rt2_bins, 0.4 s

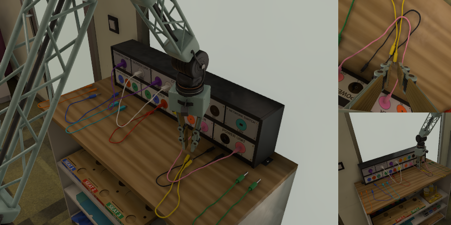R 80 -691 60, 3 -6 -100, 91 41 0, 18. Base. Camera -547 -4 817, 61 -57 -56, -69 -73 0

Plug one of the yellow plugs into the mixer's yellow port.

0 126 131 106 128 128 128 229 128 128 128
